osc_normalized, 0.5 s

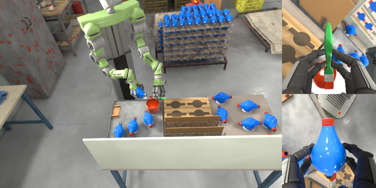R 415 -29 160, 3 22 -97, -52 83 18, 69, tips 19 -43 146, 18 42 146, -18 42 146, -18 -43 146. L 587 82 196, 60 -32 -74, 5 -90 44, 12, tips 18 12 146, 18 -16 146, -18 -11 145, -18 11 145. Base. Camera 1538 -411 1396, -65 23 -73, 45 88 -12

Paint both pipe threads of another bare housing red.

[0.002, 0.000, -0.002, 0.000, 0.000, 0.000, 0.14, 0.000, 0.000, 0.000, 0.006, 0.000, 0.000, 0.006, 0.000, 0.000, 0.006, 0.000, 0.000, -0.012, 0.197, -0.024, -0.270, 0.372, 0.172, 1.00, 0.000, 0.000, 0.000, 0.000, 0.000, 0.000, 0.000, 0.000, 0.000, 0.000, 0.000, 0.000, 0.000, 0.000, 0.000]
